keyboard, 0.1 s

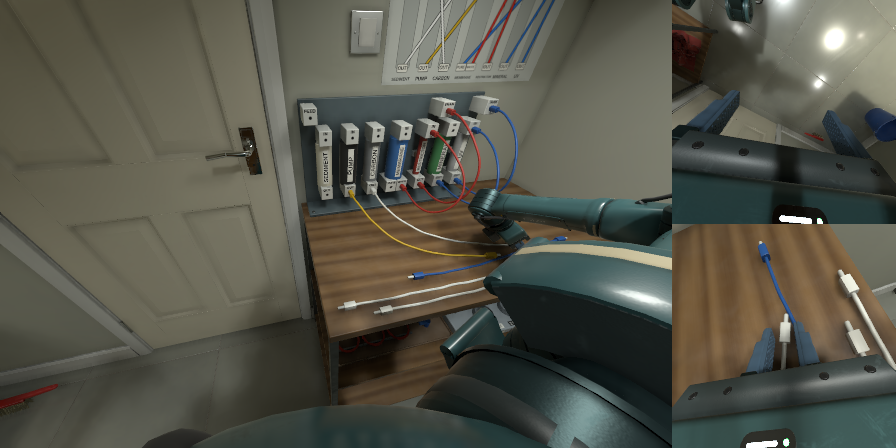R 517 437 475, 74 67 8, 10 1 -100, 26. L -466 250 -72, 0 100 0, -83 0 -55, 110. Base. Head -34 38. Camera 460, 0 61 79, 100 0 0

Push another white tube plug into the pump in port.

R> d1 f1
